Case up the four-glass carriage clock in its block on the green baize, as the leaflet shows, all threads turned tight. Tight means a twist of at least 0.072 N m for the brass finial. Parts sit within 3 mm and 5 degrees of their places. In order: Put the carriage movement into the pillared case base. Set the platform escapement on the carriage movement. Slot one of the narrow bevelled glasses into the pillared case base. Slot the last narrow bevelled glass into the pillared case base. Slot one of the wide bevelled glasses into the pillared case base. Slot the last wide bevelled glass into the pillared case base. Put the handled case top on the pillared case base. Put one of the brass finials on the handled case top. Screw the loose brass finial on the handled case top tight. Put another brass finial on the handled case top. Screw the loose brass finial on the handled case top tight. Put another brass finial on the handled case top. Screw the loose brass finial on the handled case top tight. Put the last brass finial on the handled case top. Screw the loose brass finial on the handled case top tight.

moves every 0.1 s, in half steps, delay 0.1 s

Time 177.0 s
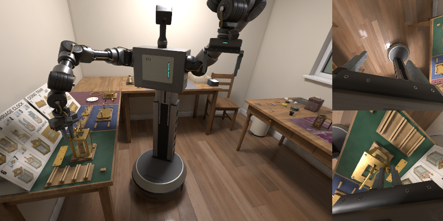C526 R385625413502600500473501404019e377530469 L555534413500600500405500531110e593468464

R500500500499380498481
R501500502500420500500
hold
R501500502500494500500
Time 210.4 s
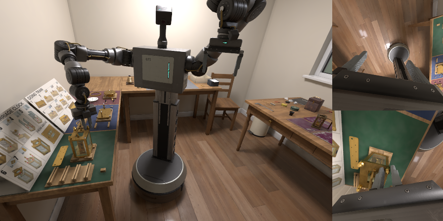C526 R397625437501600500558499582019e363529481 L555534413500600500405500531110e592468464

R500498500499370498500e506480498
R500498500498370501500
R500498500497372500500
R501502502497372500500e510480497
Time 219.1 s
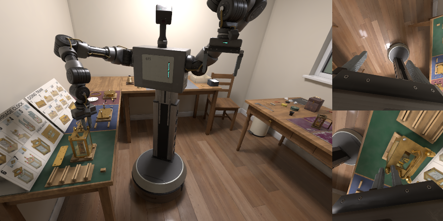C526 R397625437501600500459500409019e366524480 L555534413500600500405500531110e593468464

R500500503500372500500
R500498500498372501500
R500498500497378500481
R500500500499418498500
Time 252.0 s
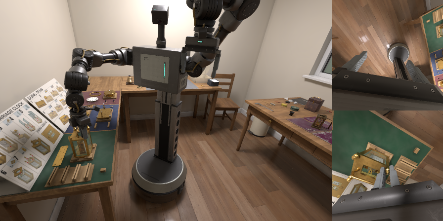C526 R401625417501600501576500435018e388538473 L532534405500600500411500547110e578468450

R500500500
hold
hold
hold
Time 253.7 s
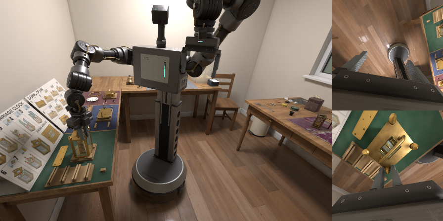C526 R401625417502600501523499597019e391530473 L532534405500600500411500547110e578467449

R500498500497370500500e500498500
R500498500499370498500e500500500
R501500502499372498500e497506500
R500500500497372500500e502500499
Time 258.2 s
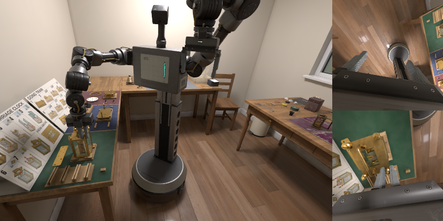C526 R401625417501600501600499506013e389536473 L532534405500600500411500547110e578468449

R500500500503620500510e499514498
R500500500500580500506
R500500500500536500500
hold
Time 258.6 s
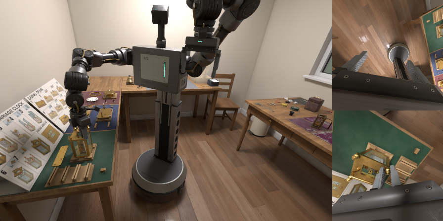C526 R402625417501600501577500436023e388538473 L532534405500600500411500547110e578467449

hold
hold
hold
hold
R500498500499450498500
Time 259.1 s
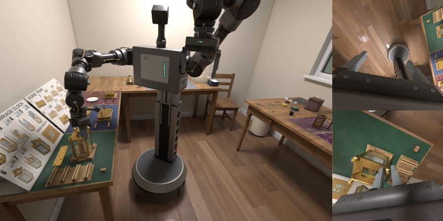C526 R402625417501600501574500433019e389539473 L532534405500600500411500547110e578467449

R500498500499400498500
R500498500497374500500
R500500500497372500500e512466498
R500500500499372498500
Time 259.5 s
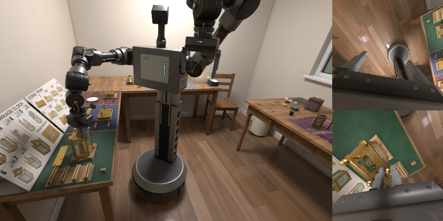C526 R402625417501600501600499491019e389536473 L532534405500600500411500547110e578467449

R500500503500372500500
R501500502499372498500
R500498500497372500500e503488500
R500500500497372500500e498496501
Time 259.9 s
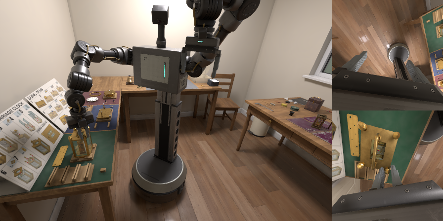C526 R401625417501600501570498571019e391530473 L532534405500600500411500547110e578468450

R500500500499372498500e498500501
R498500501499372498500e500500500
R500498500499370498500e498500501
R500498500497370500500e500498500
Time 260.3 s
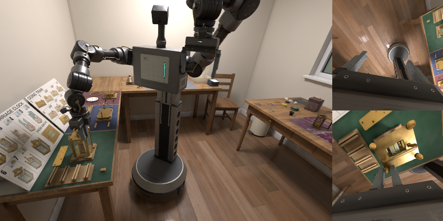C526 R401625417501600501490499599019e391529473 L532534405500600500411500547110e578468450

R500500500497372500500e502500499
R500500500499372498500e500500500
R500500500499370498500e500500500
R500500500499372498500e500500500
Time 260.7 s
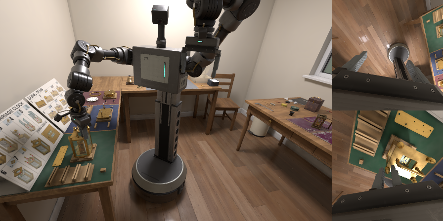C526 R401625417501600501411501545019e391529473 L532534405500600500411500547110e578467449

R500500500497372500500e498498501
R500500500497370500500e498498501
R500498500499372498500e498500501
R498498501499370498500e500500500
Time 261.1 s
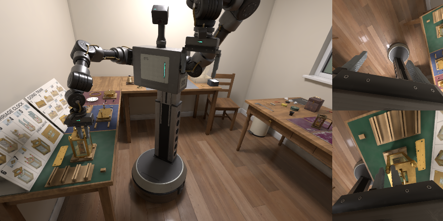C526 R402625417501600501405501470019e391529473 L532534405500600500411500547110e578468449

R500500500499370498500e500500500
R500500500499372498500e500500500
R500500500499372498500e500500500
R500500500497370500500
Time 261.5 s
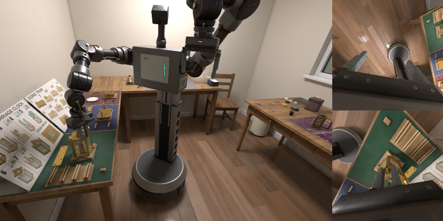C526 R401625417501600501463502407019e391529473 L532534405500600500411500547110e578467449

R500500500497378500481
R501498502500420500500
hold
R501500502500494500500
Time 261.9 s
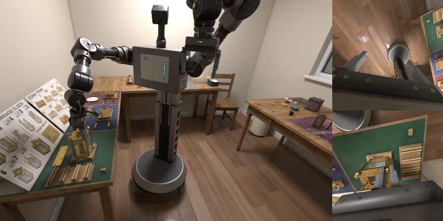C526 R401625417501600501530501405013e393526473 L532534405500600500411500547110e578468449

hold
hold
hold
R501500502502550499500
R501500502502598499500
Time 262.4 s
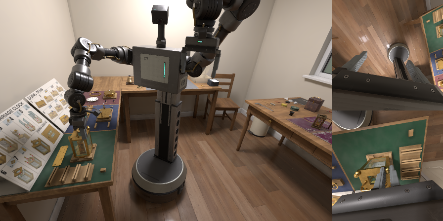C526 R401625417501600501529500404013e393526473 L532534405500600500411500547110e578468449

R501500502503628500500
R501500502503630500500
R501500502503630500500
R501500502501630502500
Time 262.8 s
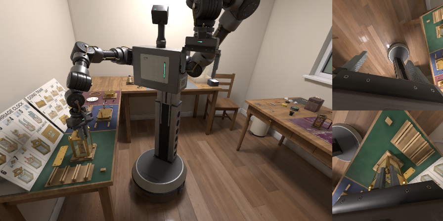C526 R401625417501600501439501421013e390532473 L532534405500600500411500547110e578468449

R501500502503630500500
R501500502503630500500e493520501
R501500502503630500500e496504501
R501500502503628500500e500498500
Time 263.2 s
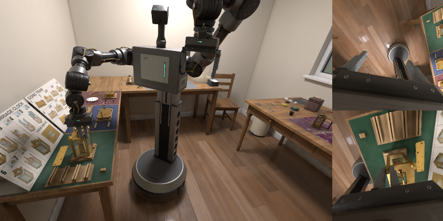C526 R401625417501600501400501498013e389536473 L532534405500600500411500547110e578468449

R501500502503630500500
R501500502503630500500e500500500
R501500502503630500500e500496500
R501500502501630502500e500496500
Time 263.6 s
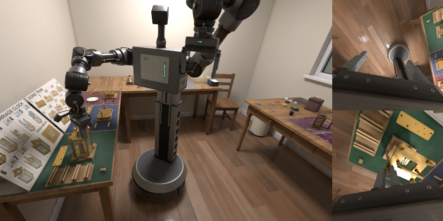C526 R401625417501600501427501568013e389537473 L532534405500600500411500547110e578468450

R501500502501630502500e500500500
R501500502503628500500e500498500
R501500502503630500500e500498500
R501500502503628500500e502502499
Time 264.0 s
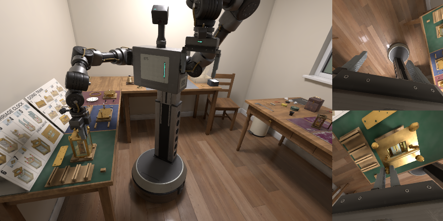C526 R401625417501600500507500600013e389536473 L532534405500600500412500547110e578468449

R501500502503628500500e500498500
R501500502503630500500
R501500502503630500500e502504499
R501500502503630500500e502500499
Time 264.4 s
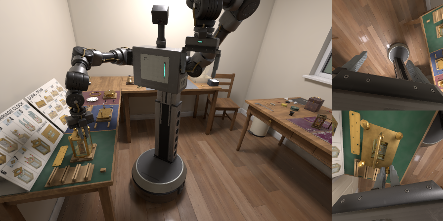C526 R401625417501600501581499558013e389536473 L532534405500600500411500547110e578468449

R501500502503630500500e500494500
R501500502502630499500e498500501
R501500502503630500500
R501500502503620500510
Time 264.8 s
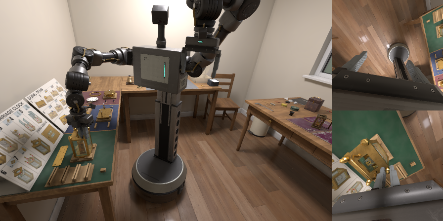C526 R401625417501600501596499474013e389536473 L532534405500600500411500547110e578468449

R501500502502580499506
R501500502500536500500
hold
R500498500
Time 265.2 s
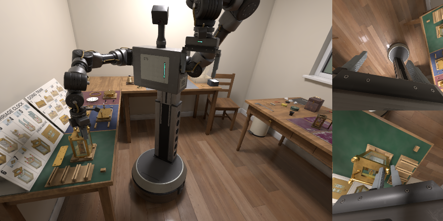C526 R402625417501600501574500433019e388540473 L532534405500600500411500547110e578468450

hold
hold
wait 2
R500500500499450498500
R500500500499402498500e503476500
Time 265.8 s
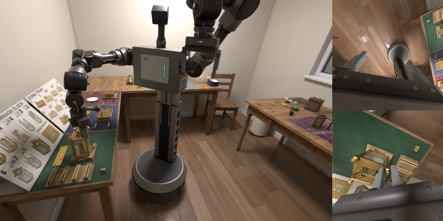C526 R402625417501600501574500433019e388539473 L532534405500600500411500547110e578468450

R500500500499374498500
R501498502499370498500
R500498500497372500500
R500500500497372500500e510468499
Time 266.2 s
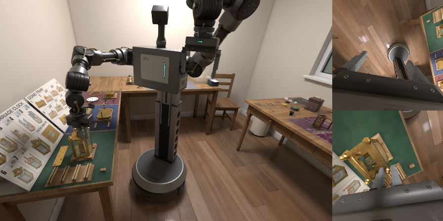C526 R402625417502600501600498502019e389535473 L532534405500600500411500547110e578468450

R500500500499372498500
R501500502499370498500e507480499
R498498501497370500500e503490500
R498500501497372500500e500498500
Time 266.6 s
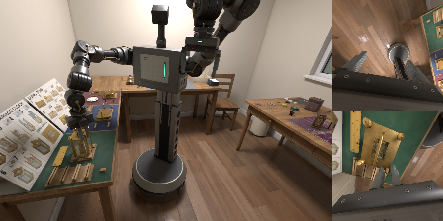C526 R402625417502600501562498579019e391530473 L532534405500600500411500547110e578468449

R500500500497372500500e502502499
R500500500499372498500e500500500
R500500500499372498500e500500500
R500498500497370500500e500498500
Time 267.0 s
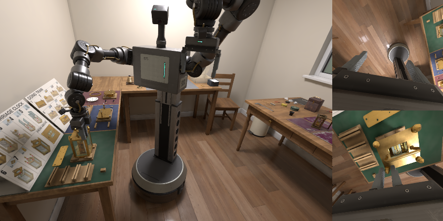C526 R401625417501600501468499595019e391529473 L532534405500600500411500547110e578468449

R500498500497370500500e500500500
R500498500497370500500e502500499
R500500500499372498500e500500500
R500500500499372498500e500500500
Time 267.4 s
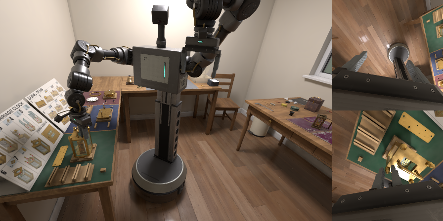C526 R401625417501600501411501545019e391529473 L532534405500600500411500547110e578468449

R498500501499372498500e500502500
R500500500497370500500e500498500
R500500500497370500500e500498500
R500500500499370498500e500500500
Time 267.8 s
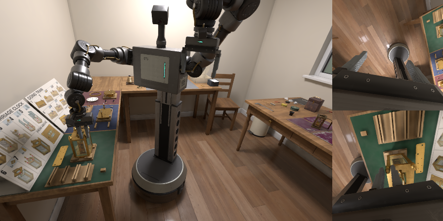C526 R401625417501600501408502460019e391529473 L532534405500600500411500547110e578468449

R500500503499372498500e500500500
R500498500499372498500e503494500
R500498500497370500500
R500500500499378498481
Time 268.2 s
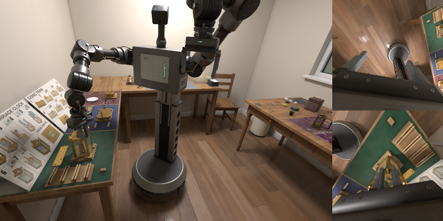C526 R401625417501600501473501404019e392528473 L532534405500600500411500547110e578468449

R500500503500418500500
hold
R501498502500494500500
hold
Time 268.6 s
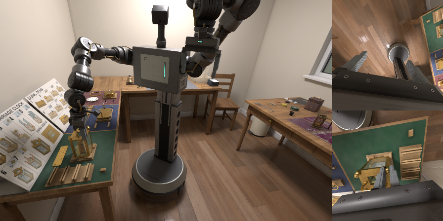C526 R401625417501600501531501405013e394525473 L532534405500600500411500547110e578468450

hold
hold
hold
R501500502500550500500
R501500502501598502500
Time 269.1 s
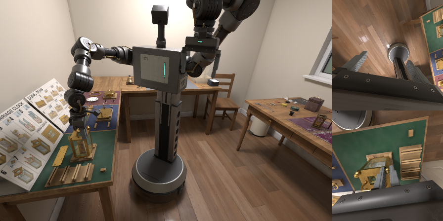C526 R401625417501600501528501404013e393526473 L532534405500600500411500547110e578468449

R501500502501626502500
R500498503503630500500
R500498503502630499500
R500498503502632499500
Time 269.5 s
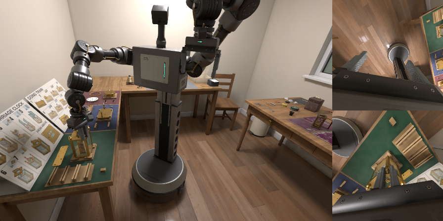C526 R401625417501600501458501409013e391530473 L532534405500600500411500547110e578468450

R500498503503630500500
R500498503503630500500e499520498
R500500503503630500500
R501498502503630500500e502504499
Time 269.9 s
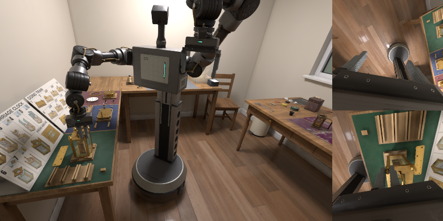C526 R401625416501600501403501476013e389535473 L532534405500600500411500547110e578468450

R503498503503630500500e500496500
R503498503503626500500e500496500
R503498503501628502500e500502500
R503498503503630500500e500500500
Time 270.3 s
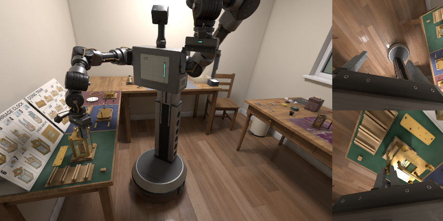C526 R401625417501600501420501560013e389536473 L532534405500600500412500547110e578468449

R503500503503628500500e500498500
R503500503503630500500e506498498
R503500503503630500500e502504499
R503498503503630500500e500500500
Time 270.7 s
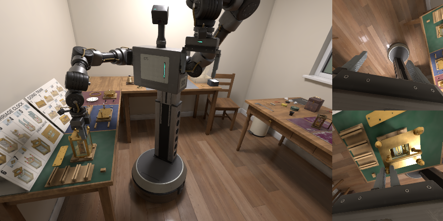C526 R401625417501600500507500600013e388536473 L532534405500600500411500547110e578468449

R501498502503628500500e506498498
R501500502503628500500e506496498
R503498500503628500500e502500499
R503498500502628499500e500502500
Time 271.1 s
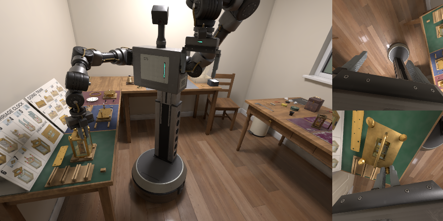C526 R401625417501600501581499558013e389536473 L532534405500600500411500547110e578468449

R501498502502630499500e498498501
R501498502502630499500
R501498502503630500500e502506499
R501498502503622500510
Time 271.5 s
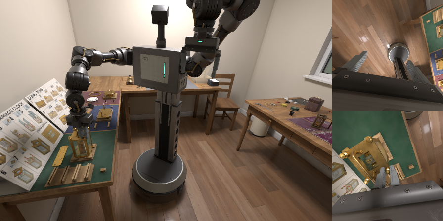C526 R401625417501600501599499485013e388537473 L532534405500600500411500547110e578468449

R500498500501580502506
hold
R501500502500506500500
hold
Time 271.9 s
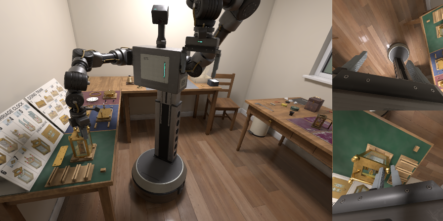C526 R402625417501600501574500433019e389539473 L532534405500600500411500547110e578468449

hold
hold
hold
R500500500499454498500
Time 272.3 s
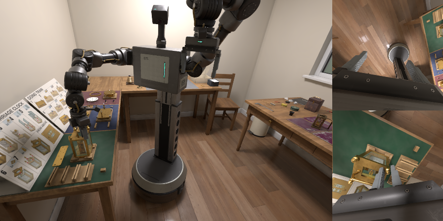C526 R402625417501600501574500433019e389539473 L532534405500600500411500547110e578468449

R500500500499408498500e503476500
R498498501499380498500
R498498501497378500500
R500500500497378500500
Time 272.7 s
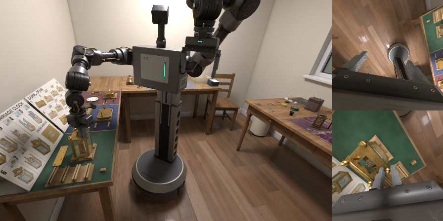C526 R401625417502600501599499487019e389535473 L532534405500600500411500547110e578467449

R500500500497378500500e513472497
R501500502500378500500
R501498502499378498500e507484499
R500498500499378498500e503494500
